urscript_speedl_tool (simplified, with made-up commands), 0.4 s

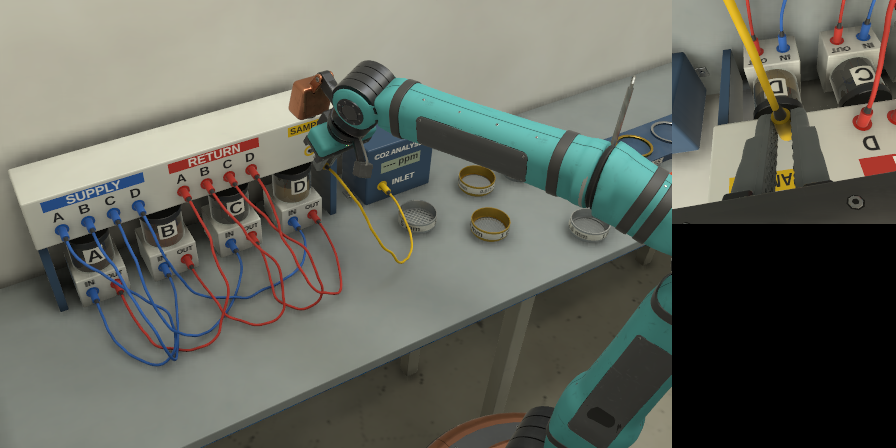R -17 800 1061, -30 87 40, -81 -1 -59, 12. Camera 1056, 0 67 74, 100 -1 0

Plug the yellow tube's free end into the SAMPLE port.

speedl(in_tool([-0.047, -0.042, 0.110, 0.07, -0.01, 0.14]), a=5)
rq_move(255)
